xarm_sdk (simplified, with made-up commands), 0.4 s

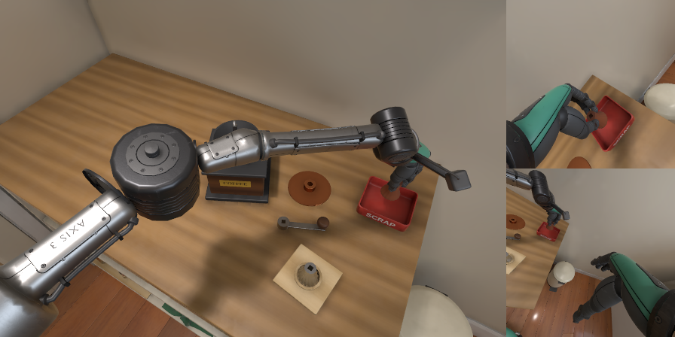R 441 -170 1131, 0 0 -100, 100 0 0, 96, tips 15 -12 123, 21 106 124, 4 106 125, -13 107 122, -28 104 102. L 734 64 917, 0 1 -100, -100 10 0, 13, tips 15 -31 124, 24 -58 126, 6 -61 125, -10 -42 56, -22 -42 51. Base. Camera 270 3 1429, 43 46 -78, 70 -71 -3
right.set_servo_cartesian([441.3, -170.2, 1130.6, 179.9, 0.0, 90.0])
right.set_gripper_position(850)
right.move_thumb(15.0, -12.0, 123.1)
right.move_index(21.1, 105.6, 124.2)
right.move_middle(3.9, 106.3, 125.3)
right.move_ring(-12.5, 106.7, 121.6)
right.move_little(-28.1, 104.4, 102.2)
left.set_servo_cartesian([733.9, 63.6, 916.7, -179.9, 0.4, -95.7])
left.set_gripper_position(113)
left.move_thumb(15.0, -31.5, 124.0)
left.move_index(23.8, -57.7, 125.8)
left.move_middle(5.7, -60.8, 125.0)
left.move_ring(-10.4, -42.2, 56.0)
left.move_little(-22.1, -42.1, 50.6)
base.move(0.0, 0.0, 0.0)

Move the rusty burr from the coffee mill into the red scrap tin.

right.set_servo_cartesian([441.0, -170.3, 1130.7, 179.9, -0.1, 90.0])
left.set_servo_cartesian([735.3, 64.2, 909.0, -179.8, 0.5, -95.6])
left.set_gripper_position(0)
left.move_thumb(17.3, -53.1, 116.1)
left.move_index(21.2, -45.0, 120.9)
left.move_middle(5.5, -50.1, 120.3)
left.move_ring(-10.6, -42.4, 55.9)
left.move_little(-21.7, -42.1, 50.4)
base.move(0.1, 0.1, 0.0)
